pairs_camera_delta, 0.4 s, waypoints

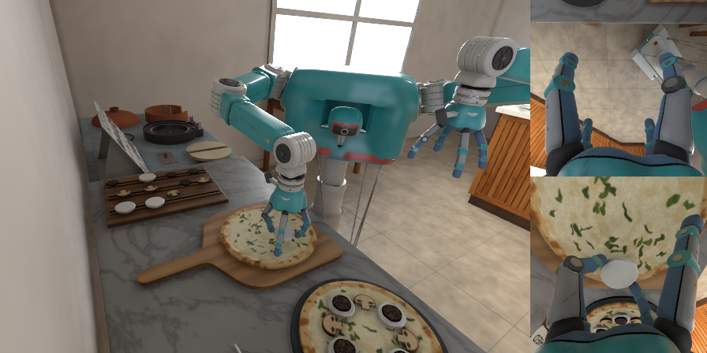R 48 133 714, -7 89 46, 97 17 -18, 49, tips 0 -31 123, 92 0 112, 0 32 123, -92 0 112. L 406 -40 652, -6 89 46, -97 -16 18, 126, tips 0 73 123, 73 0 123, 0 -73 123, -73 0 123. Base. Camera 1375, 6 -89 -46

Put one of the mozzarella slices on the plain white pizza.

R: position x=+0 y=+7 z=+4 rotation rx=+0.0 ry=+0.1 rz=-0.3 grip=-15 thumb thumb_x=+0 thumb_y=+3 thumb_z=+0 index index_x=+0 index_y=+0 index_z=+0 middle middle_x=+0 middle_y=-5 middle_z=+0 ring ring_x=+0 ring_y=+0 ring_z=+0 | L: position x=+0 y=+0 z=+0 | base forward=+0 left=+0 turn_left=+0.0
